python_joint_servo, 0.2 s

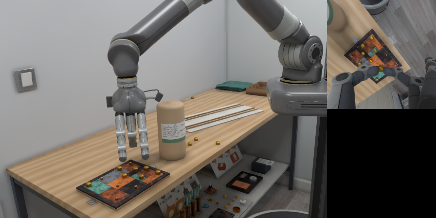R joints -41 44 -9 81 -7 65 -101, 583 375 148, -2 4 -100, -35 93 4, 10, tips 0 -18 158, 30 116 164, 0 15 160, -30 115 164. Torso joints 714. Base. Camera 268 1203 510, 24 -93 -28, -97 -23 -5
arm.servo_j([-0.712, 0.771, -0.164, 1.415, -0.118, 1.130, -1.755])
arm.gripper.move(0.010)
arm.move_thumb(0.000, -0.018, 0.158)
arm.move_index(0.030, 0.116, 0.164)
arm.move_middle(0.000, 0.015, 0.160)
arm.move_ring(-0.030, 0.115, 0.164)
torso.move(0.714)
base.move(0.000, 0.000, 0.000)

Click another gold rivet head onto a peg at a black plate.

arm.servo_j([-0.729, 0.835, -0.145, 1.398, -0.101, 1.063, -1.723])
arm.gripper.move(0.000)
arm.move_thumb(0.000, -0.017, 0.157)
arm.move_middle(0.000, 0.012, 0.159)
